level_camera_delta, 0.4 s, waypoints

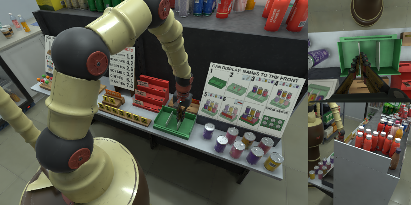R 105 766 654, -2 100 -5, -90 1 44, 2. Base. Camera 1702, -4 69 72, 100 6 0

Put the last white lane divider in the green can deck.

R501505501500500500498
